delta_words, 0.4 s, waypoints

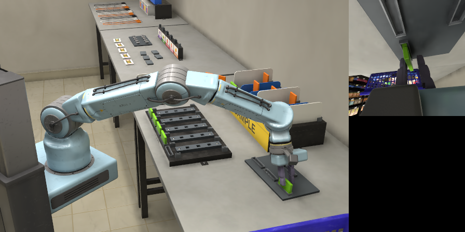R 325 726 1077, 11 94 -32, 94 0 33, 20. Base. Camera 765, 0 42 91, 100 1 0

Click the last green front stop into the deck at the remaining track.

R right 0 close 20 B500500500
